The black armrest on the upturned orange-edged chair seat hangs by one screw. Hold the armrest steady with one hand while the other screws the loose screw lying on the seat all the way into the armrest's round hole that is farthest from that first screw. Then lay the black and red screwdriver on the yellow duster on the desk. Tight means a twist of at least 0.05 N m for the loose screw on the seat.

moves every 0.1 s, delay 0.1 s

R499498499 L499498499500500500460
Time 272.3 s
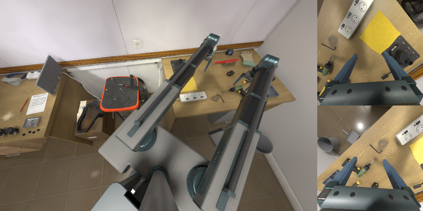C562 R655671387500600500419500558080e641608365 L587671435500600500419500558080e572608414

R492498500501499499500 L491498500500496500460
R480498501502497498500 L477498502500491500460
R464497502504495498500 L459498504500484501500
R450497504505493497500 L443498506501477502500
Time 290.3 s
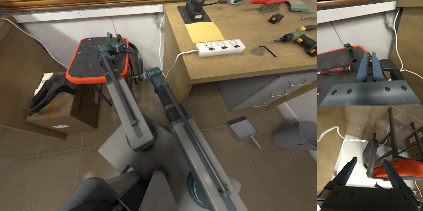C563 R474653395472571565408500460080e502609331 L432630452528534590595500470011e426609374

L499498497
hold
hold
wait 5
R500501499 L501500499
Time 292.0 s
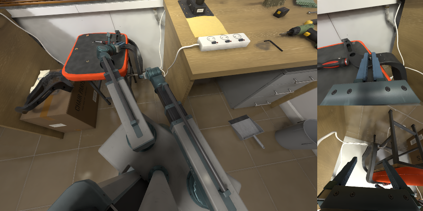C563 R478655392472571565408500461080e506611328 L436632449528534590595500470011e430611370

hold
L500498500500500500513
hold
hold
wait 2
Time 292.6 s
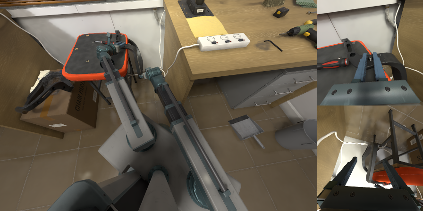C563 R478656392472571565408500461080e506611328 L436633449528534590595500470024e430611371

hold
R500498499 L500497499
R500494499e500496500 L501493499e499496500
R500488500e500489500 L501487499e499489500
R500482500e500483501 L500481499e499483500
R501477499e500480499 L500476499e499480500
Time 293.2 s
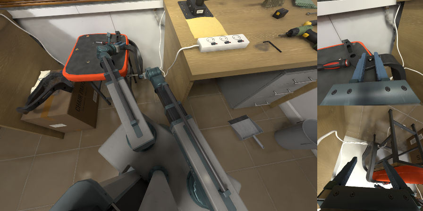C563 R478655392472571565408500460080e506610328 L436632449528533590595500470024e430610370

R501472499e501478497 L500471500e499478500
R500469500e501478497 L501469500e499478499
R500472500e500478499 L500472499e499478500
R500473499e500478499 L500473499e499478500
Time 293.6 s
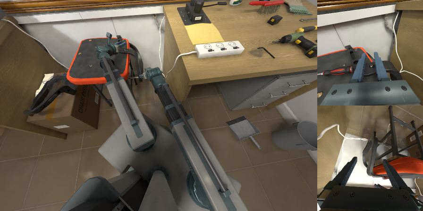C563 R477649393471569566408500460080e505605329 L435626450528532590596500470024e429605371

R500474499e500478500 L500474500e499478500
R500473499e500478499 L501473500e499478500
R500474500e500478500 L501473499e500478500
R501473500e500478500 L501473499e499478500
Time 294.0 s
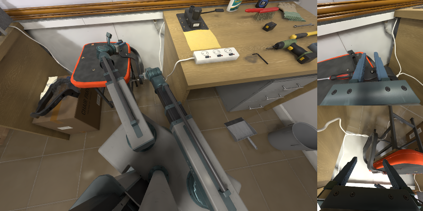C563 R477650393472569566408500461080e506606329 L436627451529532590595500470024e429606372

R501473500e500478499 L500473499e499478500
R501472499e500478499 L500472500e499478500
R500473499e500478499 L500473500e499478500
R500474499e500478500 L501474499e499478500
